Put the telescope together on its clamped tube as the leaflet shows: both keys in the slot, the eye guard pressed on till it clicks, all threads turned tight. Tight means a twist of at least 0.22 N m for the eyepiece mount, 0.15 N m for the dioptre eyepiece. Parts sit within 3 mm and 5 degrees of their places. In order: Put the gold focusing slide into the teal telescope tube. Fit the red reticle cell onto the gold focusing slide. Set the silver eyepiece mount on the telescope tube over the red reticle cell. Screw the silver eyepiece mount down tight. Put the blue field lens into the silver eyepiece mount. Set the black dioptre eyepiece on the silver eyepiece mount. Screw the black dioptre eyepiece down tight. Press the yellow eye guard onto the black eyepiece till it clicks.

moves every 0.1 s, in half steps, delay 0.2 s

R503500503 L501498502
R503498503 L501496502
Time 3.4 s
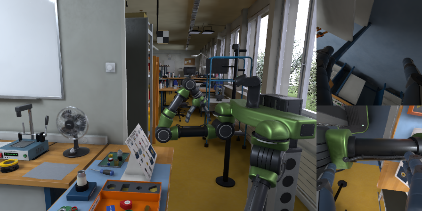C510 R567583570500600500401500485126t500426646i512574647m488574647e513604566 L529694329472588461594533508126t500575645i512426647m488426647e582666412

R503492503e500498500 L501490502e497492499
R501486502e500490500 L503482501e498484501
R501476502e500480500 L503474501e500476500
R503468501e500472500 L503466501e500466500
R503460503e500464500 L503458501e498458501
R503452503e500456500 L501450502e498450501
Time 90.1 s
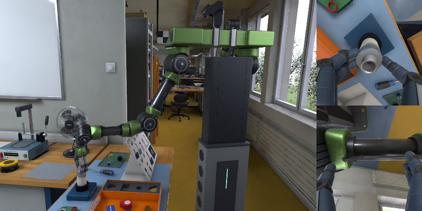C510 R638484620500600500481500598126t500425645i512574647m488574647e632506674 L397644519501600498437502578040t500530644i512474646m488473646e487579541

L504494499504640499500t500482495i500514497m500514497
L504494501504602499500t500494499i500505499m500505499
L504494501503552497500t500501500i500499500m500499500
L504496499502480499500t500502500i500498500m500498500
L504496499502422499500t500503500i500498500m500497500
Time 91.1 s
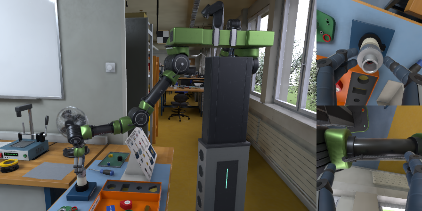C510 R638485620500600500481500598126t500425645i512574647m488574647e633506674 L397643519500600499480501598048t500535645i512470647m488470646e479573537

L502496499501448502500i500503500
L502498499501522502500t500494499i500504499m500504499
L502500499501582502500t500482494i500514496m500514496
L502500499501622502500t500471489i500523492m500522493
L504498499500640500500i500522493
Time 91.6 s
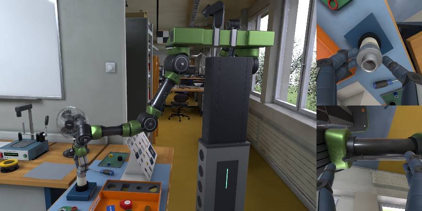C510 R638485620500600500481500598126t500425645i512574647m488574647e632506674 L398643519501600500429500571043t500532646i512472647m488472646e489580541

L504496499502646499500i500522493m500521494
L504496499502642499500t500475491
L504494499504606499500t500476492i500521494m500518495
L504494499504564499500i500520494
Lt500477493i500521494m500514496
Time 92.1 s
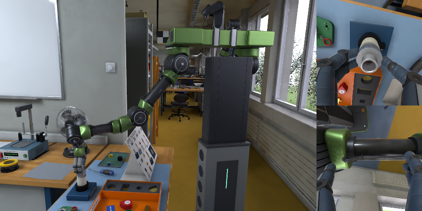C510 R638485620500600500481500598126t500425645i512574647m488574647e632506674 L398644519500600499518501598039t500530644i512473646m488475646e471567535

Lt500478493m500512496
Lt500479494i500521494m500511497
Lm500510497
Lt500489498i500511498m500505499
L494494502501506502500t500501500i500501500m500501500
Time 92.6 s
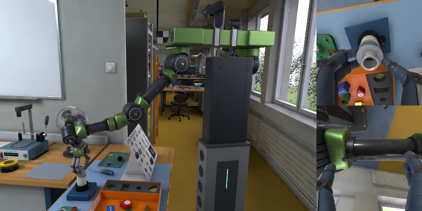C510 R638485620500600500481500598126t500425645i512574647m488574647e632506674 L399643519501600500534500594039t500530644i512472646m488477646e469565534

Lt500501500i500499500m500499500
L494494502499504504500t500502500i500498500m500497500
L496492501498504507500t500503500i500497500m500497500
L503486501496502514500t500506500i500495500m500492500
L504468501493502523500i500495500m500491500
L508446499489500537500t500502501m500491500
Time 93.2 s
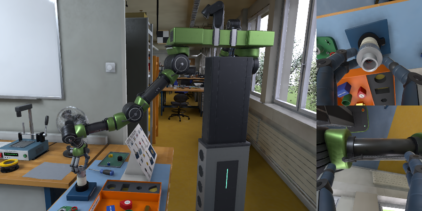C510 R637484620500600500482500598126t500425645i512574647m488574647e632506674 L397643520498600500536501593047t500534645i512468647m488471646e471567535

L512436513487504544500t500493501i500508500m500508500
L521444548489512539500t500488501i500512500m500512500
L527464584492520528500t500488500i500512500m500512500
L529490612495526516500t500497500i500502500m500502500
L530510627496530508500t500488497i500509498m500509498
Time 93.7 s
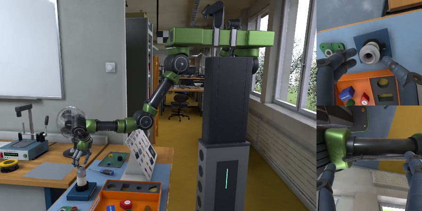C510 R638485620500600500481500598126t500425645i512574647m488574647e632506674 L398634522476597493537515592043t500531646i512471647m488471647e485578541

L532524633499532503500t500497500i500501500m500502500
L532530633500532500500t500488496i500510497m500509497
L534534632501532496500t500501501i500500501m500500501
L533538630501532491500t500495499i500504500m500504500
L530542629500532487500t500504502i500497501m500498501
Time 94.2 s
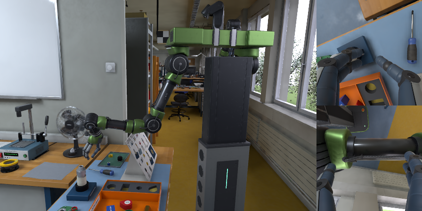C510 R638485620500600500481500598126t500425645i512574647m488574647e632506674 L404636549469595497555521581019t500518643i512482645m488481645e497586554

L530548627501532483500m500499501
L527554626500530479500m500498501
L527558624498530473500
L525560620497528470500
L526560615494528468500t500501500
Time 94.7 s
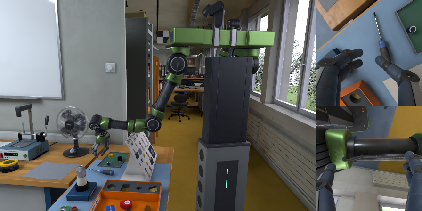C510 R638485620500600500481500598126t500425645i512574647m488574647e632506674 L410645573477597502571515569024t500521645i512480646m488480647e496586560

L525558612495526470500
L524552602495524478500
L522542581498520486500
L516528558498514494500
L510514532
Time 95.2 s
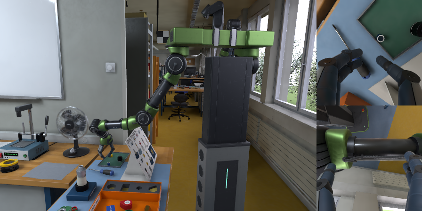C510 R638484620500600500481500598126t500425646i512574647m488574647e632506674 L415658598499600500585501552025t500522645i512479646m488480647e481578572

L507504515502504499500
L503500503503502501500
hold
hold
L502516499
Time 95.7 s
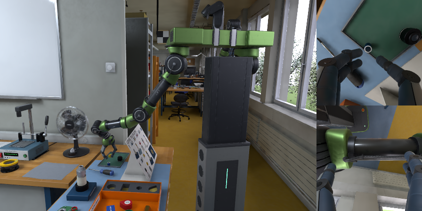C510 R638485620500600500481500598126t500425646i512574647m488574647e632506674 L416661604500600500588500548025t500522645i512479646m488480647e480576574

L502532499
L501548502
L501554502t500496500i500503500m500504500
L498548501i500504500m500505500
L501538497t500495500m500505500
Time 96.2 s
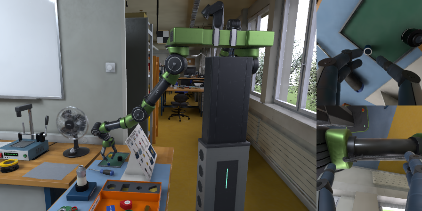C510 R638485620500600500481500598126t500425646i512574647m488574647e632506674 L416667604500600500588500548025t500522645i512479646m488480647e475573575

Lt500495500i500504500m500505500
Lt500495500i500504500m500505500
L504500499t500495500i500504500m500506500
L504498499t500499500i500499500m500501499
Lt500497498i500501499m500503498
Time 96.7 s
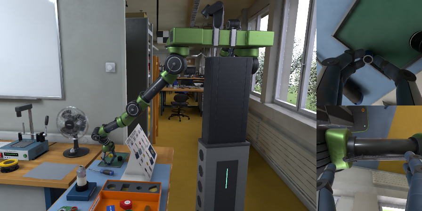C510 R638484620500600500481500598126t500425646i512574647m488574647e632506674 L416673604500600500588500548013t500515646i512485646m488486647e469567577

Lt500494497i500504498m500505497
L502486499t500492496i500507498m500508497
L502464499
L501436491500498500500
L502408479500494500500t500493498
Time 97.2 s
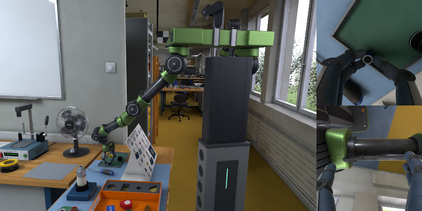C510 R638485620500600500481500598126t500425646i512574647m488574647e632506674 L416673604500600500588500548011t500514645i512485646m488487646e469567577

L495400451500486500500
L489412418501474502500
L482432390502466506500
L477446373504460511500
L475450369503458516500
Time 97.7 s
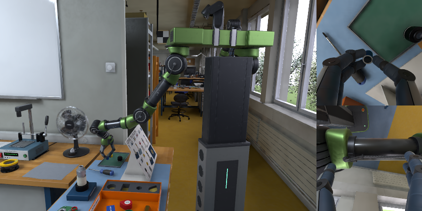C510 R638485620500600500481500598126t500425646i512574647m488574647e632506674 L414656596499600500583501556010t500514645i512485646m488487646e483579569

L477452367503456516500
L477450369503456516500
L477448369502456514500
L476442371500458515500
L477440373500458515500
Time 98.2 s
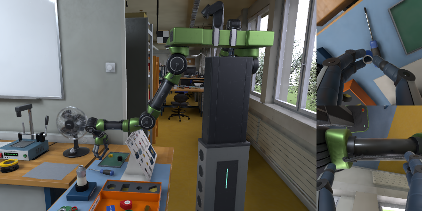C510 R638484620500600500481500598126t500425646i512574647m488574647e632506674 L408646571489599502563506577010t500514645i512485646m488487646e490583558

L477436375500460515500
L477434375500460513500
L475438376502460506500
L474450372502460499500
L476468379503462491500
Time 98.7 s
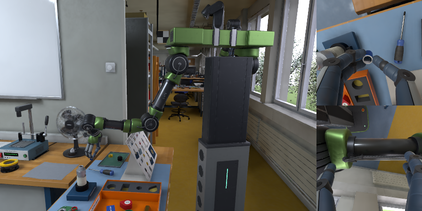C510 R638484620500600500481500598126t500425645i512574647m488574647e632506674 L404636548480598498540510591010t500514645i512485646m488487646e492583551

L477484396506466486500
L482496418508472479500
L486500435508480472500
L490500455508486472500
hold
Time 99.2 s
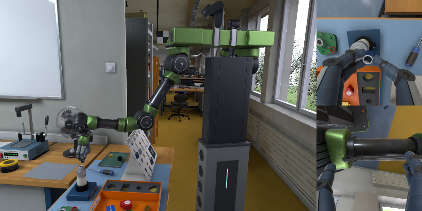C510 R638484620500600500481500598126t500425645i512574647m488574647e632506674 L398630526487599497517505598010t500514645i512485646m488487646e483577541

hold
hold
hold
hold
L504500499
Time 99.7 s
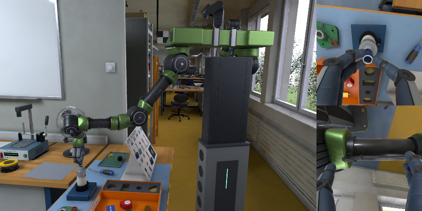C510 R638484620500600500481500598126t500425645i512574647m488574647e633506674 L397630520500600500511500599010t500514645i512485646m488487646e475570536

L505504496
L505506496
L506510498
L504512499
L504516499
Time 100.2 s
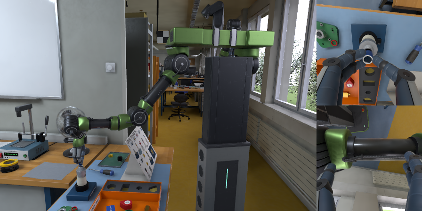C510 R638484620500600500481500598126t500425645i512574647m488574647e632506674 L398631520499600500511500599010t500514645i512485646m488487646e475571536

L504516499
L504516499
L502512499500500500500
hold
hold
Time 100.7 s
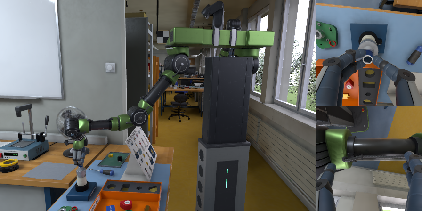C510 R638485620500600500481500598126t500425645i512574647m488574647e632506674 L398634520500600500511500599010t500514645i512485646m488487646e475570536

hold
hold
Lt500497499i500503499m500503499
Lt500500499i500501500m500501500
Lt500501500i500498500m500498500
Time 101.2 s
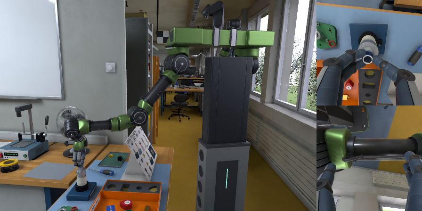C510 R638485620500600500481500598126t500425645i512574647m488574647e632506674 L398635520500600500511500599011t500514645i512485646m488487646e475570536

Lt500502500i500497500m500497500
Lt500504500i500496500m500496500
Lt500506500i500495500m500494500
L503498497i500497500
Lm500497500
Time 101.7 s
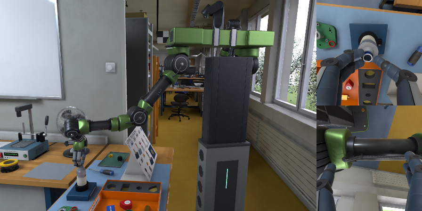C510 R638484620500600500481500598126t500425645i512574647m488574647e632506674 L398635520500600500511500599018t500518645i512482646m488483647e475570536

hold
hold
L502492499497500505500
L503484501495502512500
L507474515495506516500
L509468535495512516500t500505500i500495500m500495500
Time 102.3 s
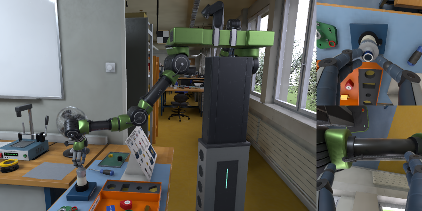C510 R638484620500600500481500598126t500425645i512574647m488574647e632506674 L398634520499600500511501599025t500521645i512480646m488479647e476572537

L512484572496524514500t500510500i500490500m500490500
L514508605495534512500
L515528627497542509500
L516538637498546507500m500498500
L517540639497548505500
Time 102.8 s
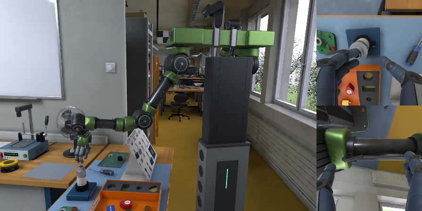C510 R638485620500600500481500598126t500425645i512574647m488574647e632506674 L399632532488599497524506597042t500530645i512471646m488471647e484579545

L521540640499548503500
L526540641498548501500
L532540639498550501500
L537540637498550501500
L543542635499550498500
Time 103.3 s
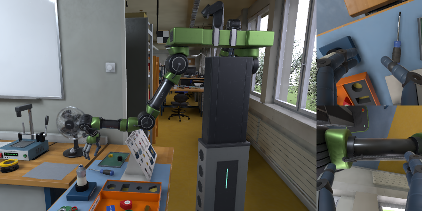C510 R638484620500600500481500598126t500425645i512574647m488574647e632506674 L402640561485599499554509584044t500531645i512470646m488470647e487582556

L551540633499548496500
L554540632498548494500
L562540629498548494500
L567540626498548494500
L573540624498548492500
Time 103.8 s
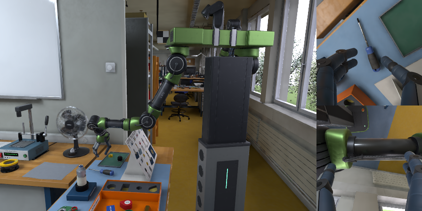C510 R638485620500600500481500598126t500425646i512574647m488574647e632506674 L411649588487599502579509560044t500531645i512470646m488470647e490583566

L574540621498548492500
L574538619494548489500
L569536612494544487500
L559528593494538487500
L545522570494528489500
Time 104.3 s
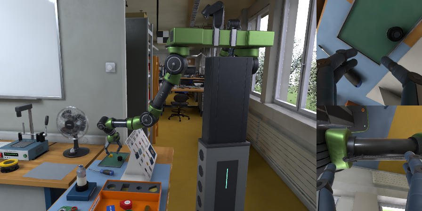C510 R638485620500600500481500598126t500425646i512574647m488574647e632506674 L424657611493600503594506534044t500531645i512470646m488470647e491582574

L528512542
L517504520499508496500
hold
hold
hold
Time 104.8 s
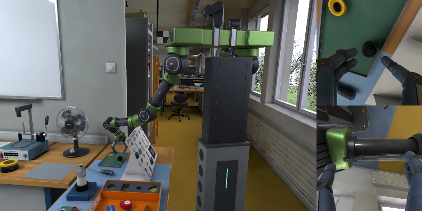C510 R638485620500600500481500598126t500425646i512574647m488574647e632506674 L432661625500600500599500515044t500531645i512470646m488470647e488579583

L501498497
L499506498
L495518497
L494534495
L495548497
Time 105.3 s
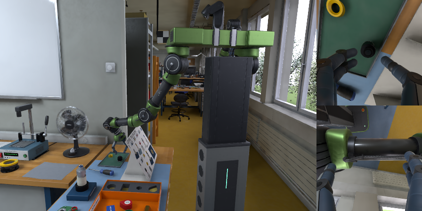C510 R638485620500600500481500598126t500425646i512574647m488574647e632506674 L433662625500600500599500515044t500531645i512470646m488470647e488579583

L499552496t500496500i500505500m500505500
L501546497
L501532497t500496500m500505500
Lt500496500i500504500m500505500
Lt500501500i500504500m500505500
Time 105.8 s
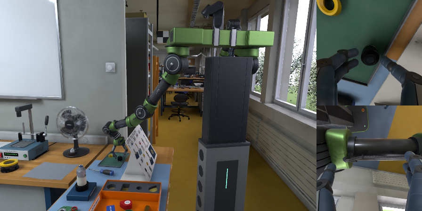C510 R638485620500600500481500598126t500425646i512574647m488574647e632506674 L431671624501600500599500515037t500528645i512473646m488474647e480573587

Li500504500m500505500
Li500504500m500501499
L504498499i500504500
L504494499i500504500m500499500
L504474499i500501500m500500501
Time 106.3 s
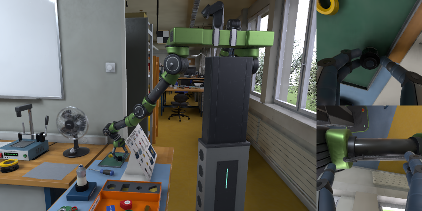C510 R638485620500600500481500598126t500425646i512574647m488574647e632506674 L431673624500600500599500515033t500529645i512479646m488478646e480573587

L503450497501498502500t500493499i500504499m500505499
L498420488504492505500t500490498i500506498m500508498
L497406471504480507500t500490497i500507497m500508497
L488412441504456505500t500490497i500509497m500509497
L478430410503432501500t500501502i500499502m500499502
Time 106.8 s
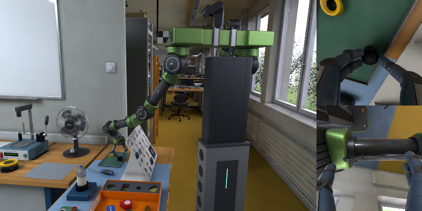C510 R638485620500600500481500598126t500425646i512574647m488574647e632506674 L431665624499600501598501517021t500522644i512484645m488483645e488579582

L467448389501412496500t500502503i500499503m500499503
L464458379498404492500t500501503i500500503m500500503
L461464378498400492500t500498501i500504501m500504501
L463464377499400496500t500496501i500506500m500505500
L463464377499400498500t500495500i500506499m500506499
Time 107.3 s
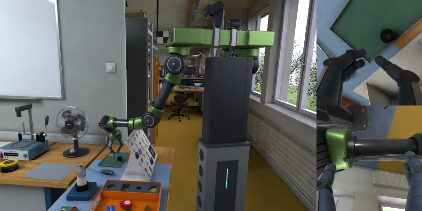C510 R638484620500600500481500598126t500425646i512574647m488574647e632506674 L425652606499600500578501563016t500519645i512487647m488486647e495585569

L464462375500400500500t500495500i500506500m500506500
L464460375501400502500t500494500i500505500m500505500
L464458375501400502500t500495500m500504500
L463456377500400500500t500495500
L463454377500400500500t500494500
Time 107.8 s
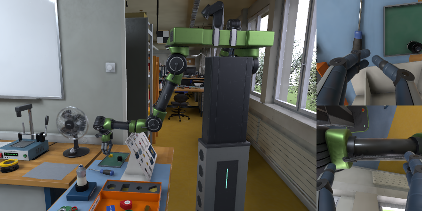C510 R638485620500600500481500598126t500425646i512574647m488574647e632506674 L417645581500600500519500598001t500512646i512495647m488494647e501588560

L463452377500402500500t500494497i500505498m500505498
L463448375498402501500t500488493i500510495m500511495
L463446375498400501500t500484491i500514493m500514493
L463446375498400501500t500488494i500510495m500510495
L463450375499400503500t500495498i500504498m500504498
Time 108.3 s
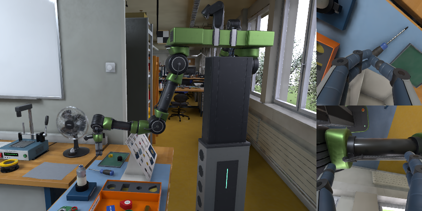C510 R638485620500600500481500598126t500425645i512574647m488574647e632506674 L409636557501600500452500588000t500505644i512498646m488498646e502588555

L463458377499400503500t500501501i500499500m500500501
L464472379498402501500m500499500
L463484384498406501500t500501500
L469496401498420501500
L475500422499438503500
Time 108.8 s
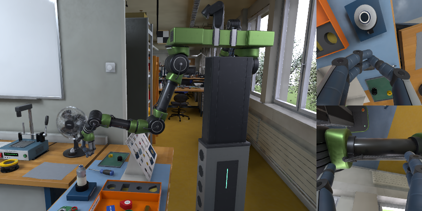C510 R638485620500600500481500598126t500425645i512574647m488574647e632506674 L401628532501600501407500537000t500506644i512497646m488497646e498586550

L487504452498462501500t500499500m500501500
Li500501500
hold
L503498497
hold
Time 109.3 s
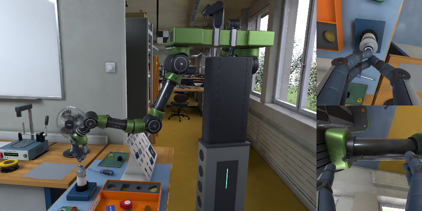C510 R638484620500600500481500598126t500425645i512574647m488574647e632506674 L397628520500600501400500503000t500506644i512497646m488497646e495585547

hold
L510502520500518500500t500501500i500499500m500499500
L518506545500536500500t500511501i500488501m500488501
L528512575500560500500t500521501i500481500m500481500
L534516594501578502500t500523501i500475500m500475500
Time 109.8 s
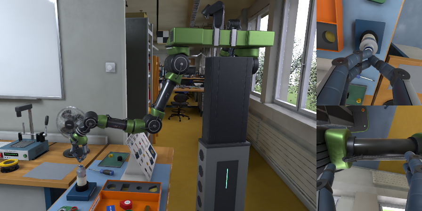C510 R638484620500600500481500598126t500425645i512574647m488574647e632506674 L397628520500600500400500504000t500506644i512497646m488497646e495585548

L539520609500590500500i500482500m500482500
L541522615502596499500
L541524617502598499500
L541526617503598501500
L542528619503598501500
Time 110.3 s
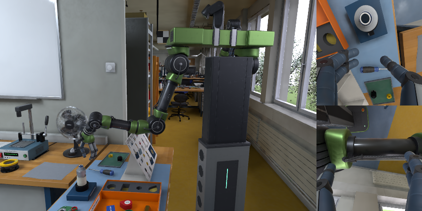C510 R638485620500600500481500598126t500425645i512574647m488574647e632506674 L404632539500600499415501553042t500531646i512471647m488471647e501587552

L542530619502598499500
L542530619502598499500
L544532618502598499500
L544536618502598499500
L542536619501598497500
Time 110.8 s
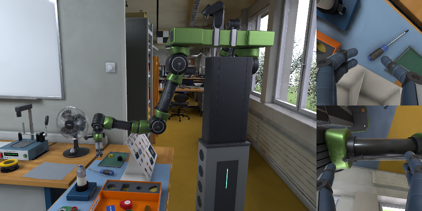C510 R638484620500600500481500598126t500425645i512574647m488574647e632506674 L412639565499600499474501597044t500531646i512470647m488470647e503588558

L542538619501598497500
L542540619501598497500
L544542618502598499500
L542542619502596499500
L544544618502596499500
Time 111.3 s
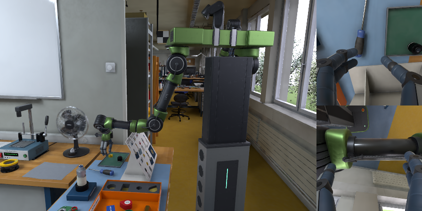C510 R638484620500600500481500598126t500425646i512574647m488574647e632506674 L420646587500600499535501594044t500531646i512470647m488470647e500587563

L543546616502596499500
L543548614502596499500
L539546609502590499500
L533538590500576500500
L526528569500558500500
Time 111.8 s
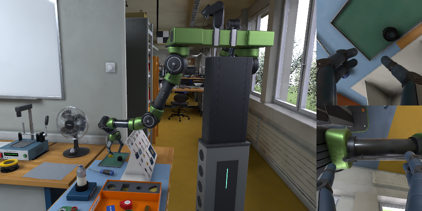C510 R638485620500600500481500598126t500425646i512574647m488574647e632506674 L428656613499600500589501546044t500531646i512470647m488470647e491582576

L517516541500536500500
hold
L506500505
hold
hold
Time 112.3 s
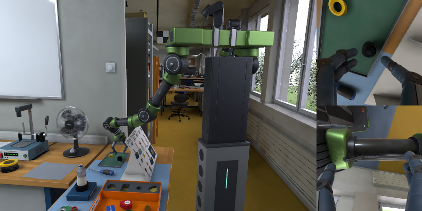C510 R638485620500600500481500598126t500425646i512574647m488574647e632506674 L432661624500600500599500515044t500531646i512470647m488470647e488579583

hold
L499512498
L497528497
L497544497
L499550496t500495500i500504500m500504500
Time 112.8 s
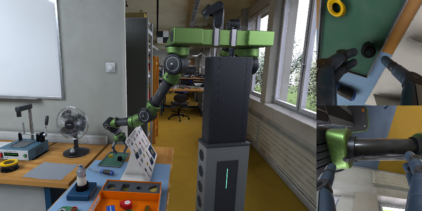C510 R638485620500600500481500598126t500425646i512574647m488574647e632506674 L432662625500600500599500515044t500531646i512470647m488470647e488579583

L499548498i500505500m500505500
L501538497t500494500i500505500m500505500
L501522497t500494500i500505500m500505500
L503510497t500500499i500505500m500505500
L503502497t500502500i500505500m500501500
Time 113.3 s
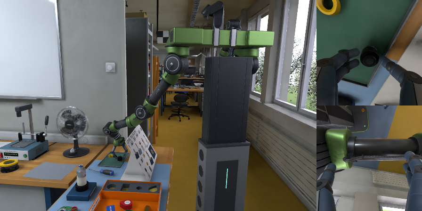C510 R638484620500600500481500598126t500425646i512574647m488574647e632506674 L432671624500600500599500515035t500527646i512474647m488474647e482574586

Lt500498500i500501500
Lt500488497i500504498m500506498
Lt500481494i500509497m500511497
Lt500488496i500507498m500508498
Lt500488496i500510497m500511497
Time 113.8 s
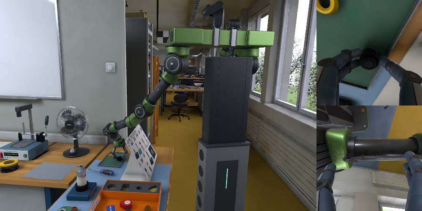C510 R638485620500600500481500598126t500425646i512574647m488574647e632506674 L432673624500600500599500515029t500524645i512478646m488477646e481574586

Lt500486495i500511496m500513496
hold
Li500511497
hold
hold
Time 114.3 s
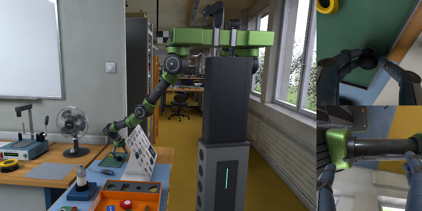C510 R638485620500600500481500598126t500425646i512574647m488574647e632506674 L432673624500600500599500515028t500522645i512478646m488477646e481574586

L502474499
L501448497503498501500
L500420487503490503500
L497404471506480506500t500485495i500513496m500514496
L488412441504456505500t500483494i500514496m500516495
L477430413503432501500t500480493i500516495m500517494
L467448391499412496500
